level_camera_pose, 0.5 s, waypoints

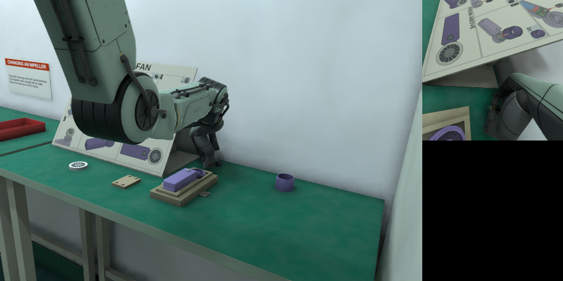R 9 358 911, 25 96 7, -28 0 96, 2, tips 22 39 128, 25 68 130, 8 52 85, -13 49 75. Camera 368, 2 30 95, 100 -5 0
R502590478525596507472500596002t500500500i500500500m500500500r500500500

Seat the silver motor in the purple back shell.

R502584475509600503469500595000t501508497i501493497m500500492r500501494
